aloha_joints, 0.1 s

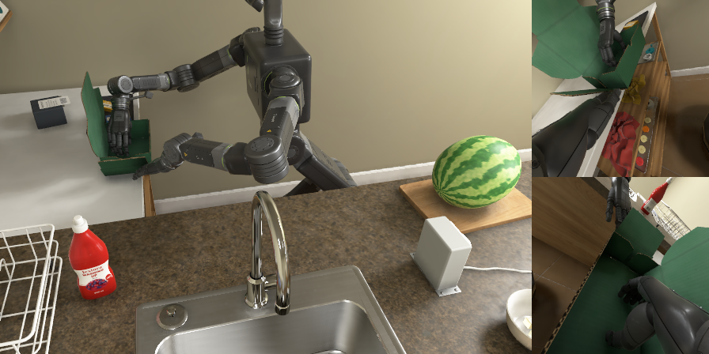R joints 59 22 -49 76 76 -76 -42, 542 -56 857, 1 0 -100, 18 98 0, 61, tips 14 8 124, 21 86 125, 3 83 125, -12 85 122, -27 87 109. L joints 84 69 -98 118 78 -40 6, 421 217 860, -2 -3 -100, -69 72 0, 30, tips 56 -104 75, 26 -143 98, 4 -154 101, -18 -146 97, -40 -123 85. Torso joints 271. Base. Camera 397 1416 1740, -20 -78 -59, -97 24 2
[1.475, 1.197, -1.713, 2.054, 1.360, -0.697, 0.102, 0.31, 0.056, -0.104, 0.075, 0.026, -0.143, 0.098, 0.004, -0.154, 0.101, -0.018, -0.146, 0.097, -0.040, -0.123, 0.085, 1.036, 0.375, -0.852, 1.320, 1.323, -1.332, -0.735, 0.63, 0.014, 0.008, 0.124, 0.021, 0.086, 0.125, 0.003, 0.083, 0.125, -0.012, 0.085, 0.122, -0.027, 0.087, 0.109, 0.271, 0.000, 0.000, 0.000]

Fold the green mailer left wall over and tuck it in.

[1.577, 1.127, -1.732, 1.961, 1.558, -0.796, -0.151, 0.32, 0.056, -0.103, 0.074, 0.026, -0.145, 0.095, 0.004, -0.153, 0.102, -0.018, -0.145, 0.097, -0.040, -0.123, 0.085, 1.025, 0.373, -0.865, 1.307, 1.313, -1.333, -0.742, 0.61, 0.015, 0.010, 0.124, 0.021, 0.083, 0.125, 0.004, 0.083, 0.126, -0.012, 0.085, 0.122, -0.028, 0.086, 0.109, 0.271, 0.000, 0.000, 0.000]
